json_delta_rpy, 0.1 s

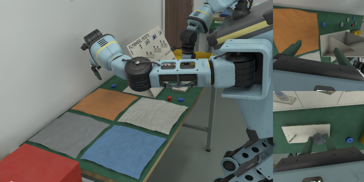R 408 -253 54, 1 -1 -100, 19 -98 1, 40. L 678 128 186, 11 -52 -85, -29 -83 47, 110. Base. Camera -61 1188 721, 43 -78 -46, -88 -46 -4

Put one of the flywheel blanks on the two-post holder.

{"right": {"position": {"x": 0.1, "y": 0.1, "z": -4.7}, "grip": 0.31}}
